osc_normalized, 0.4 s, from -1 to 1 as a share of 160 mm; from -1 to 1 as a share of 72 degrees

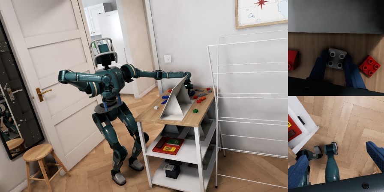R 409 -255 997, 0 0 -100, 0 -100 0, 110. L 450 556 781, 5 -30 -95, -99 -13 -1, 30. Base. Camera 1654 -1010 1531, -72 61 -33, 68 71 -17

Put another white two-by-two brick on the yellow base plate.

[0.000, 0.000, 0.000, 0.000, 0.000, 0.000, -1.00, -0.195, 0.098, 0.225, 0.032, 0.028, 0.194, 1.00, 0.000, 0.000, 0.000]
